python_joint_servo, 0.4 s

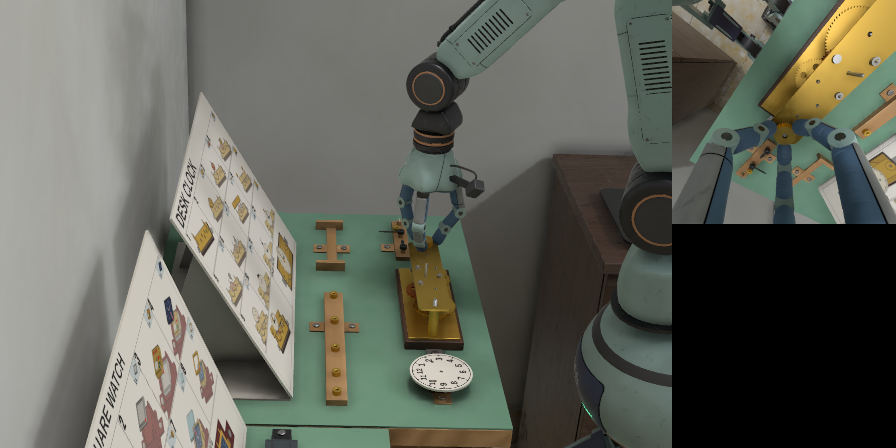R joints 22 -2 132 7 40 -37, 279 -118 882, 0 0 -100, 99 17 0, 23, tips 0 -18 147, 17 10 147, -17 11 147. Torso joints 166. Base. Camera 470 1387 1687, -3 -89 -46, -100 2 4
arm.servo_j([0.391, -0.036, 2.312, 0.119, 0.694, -0.647])
arm.gripper.move(0.023)
arm.move_thumb(0.000, -0.018, 0.147)
arm.move_index(0.017, 0.010, 0.147)
arm.move_middle(-0.017, 0.011, 0.147)
torso.move(0.166)
base.move(0.000, 0.000, 0.000)

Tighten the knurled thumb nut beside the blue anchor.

arm.servo_j([0.392, -0.036, 2.312, 0.120, 0.695, -0.440])
arm.gripper.move(0.005)
arm.move_thumb(0.000, 0.001, 0.136)
arm.move_index(-0.008, -0.004, 0.131)
arm.move_middle(0.006, -0.004, 0.131)
